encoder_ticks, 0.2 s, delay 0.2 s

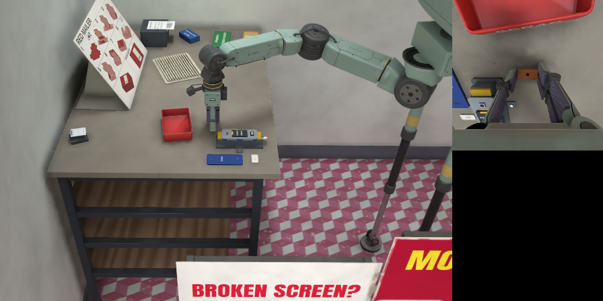R joints 41 101 -95 62 -78 91 29, 863 -110 23, 0 0 -100, -14 -99 0, 38. Torso joints 569. Base. Camera 1027 1230 1034, -12 -76 -64, -99 14 1
2517,3199,973,2759,1161,3087,2379,38,569,0,0,2048

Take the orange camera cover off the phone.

2518,3192,969,2762,1156,3080,2381,49,569,0,0,2048
